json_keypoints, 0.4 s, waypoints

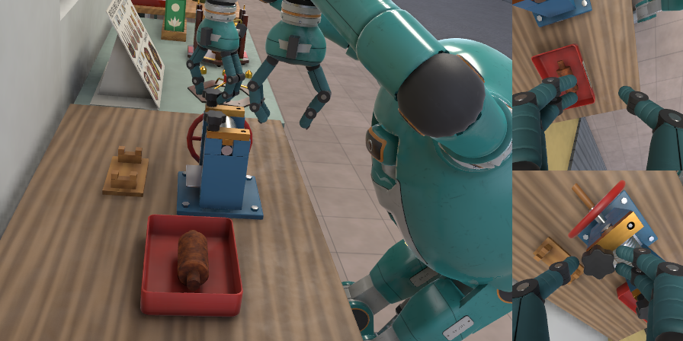R 504 -61 207, 0 0 -100, -77 64 0, 43, tips 0 -31 145, 12 29 146, -12 29 146. L 406 207 271, 1 0 -100, -95 31 -1, 49, tips 0 34 145, 12 -32 147, -12 -32 146. Base. Camera 580 1059 590, -15 -89 -44, -99 10 12
{"right": {"points": [504.1, -61.9, 327.2, 528.2, -81.4, 207.0, 479.5, -41.1, 207.3], "thumb": [0.0, -30.9, 145.2], "index": [11.5, 29.5, 146.3], "middle": [-11.5, 29.4, 146.3]}, "left": {"points": [404.9, 206.8, 390.6, 372.8, 217.6, 270.4, 438.6, 196.5, 270.8], "thumb": [0.0, 34.0, 145.2], "index": [11.5, -32.4, 146.8], "middle": [-11.5, -32.1, 146.4]}, "base": [0.0, 0.0, 0.000]}

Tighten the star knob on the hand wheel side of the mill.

{"right": {"points": [503.7, -61.5, 326.7, 530.6, -54.1, 206.8, 477.4, -68.1, 206.6], "thumb": [0.0, -26.9, 145.2], "index": [11.5, 25.5, 146.3], "middle": [-11.5, 25.4, 146.3]}, "left": {"thumb": [0.0, 33.9, 145.2], "index": [11.5, -32.3, 146.9], "middle": [-11.5, -32.2, 146.3]}, "base": [-0.1, 0.0, 0.000]}
